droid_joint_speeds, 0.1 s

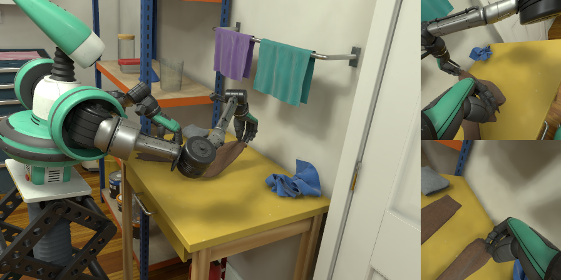R joints 74 32 -50 79 55 -75 14, 654 -148 980, 0 0 -100, 93 36 0, 0, tips 16 44 122, 21 56 125, 4 54 124, -12 51 122, -28 54 110. L joints 74 13 -70 123 42 -97 59, 354 -114 980, 1 0 -100, -82 57 -1, 0, tips 16 -44 122, 21 -58 125, 4 -56 124, -13 -54 122, -28 -55 109. Torso joints 237. Base. Camera -272 -1127 1515, 58 72 -38, 80 -60 7

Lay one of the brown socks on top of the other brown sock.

[0.12, -0.27, -0.07, -0.15, -0.12, -0.04, 0.12, 1.00, 0.000, 0.000, 0.000, 0.000, 0.000, 0.000, 0.000, 0.000, 0.000, 0.000, 0.000, 0.000, 0.000, 0.000, 0.000, -0.04, 0.32, 0.19, 0.24, 0.16, -0.01, -0.12, 1.00, 0.000, 0.000, 0.000, 0.000, 0.000, 0.000, 0.000, 0.000, 0.000, 0.000, 0.000, 0.000, 0.000, 0.000, 0.000, -0.001, 0.000, 0.000, 0.00]
